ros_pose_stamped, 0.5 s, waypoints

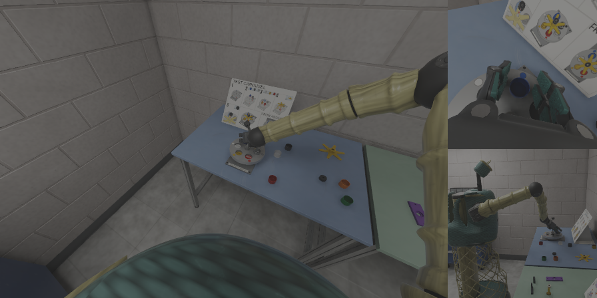R 803 132 878, 67 32 -66, 43 -90 0, 54. Camera 127 27 1466, 66 24 -71, 34 -94 0
pose: {position: {x: 0.8027, y: 0.1317, z: 0.8777}, orientation: {x: -0.890, y: -0.201, z: -0.399, w: 0.092}}
gripper: {position: 0.0536}

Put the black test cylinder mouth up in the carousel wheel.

pose: {position: {x: 0.8187, y: 0.0828, z: 0.9079}, orientation: {x: -0.890, y: -0.201, z: -0.399, w: 0.093}}
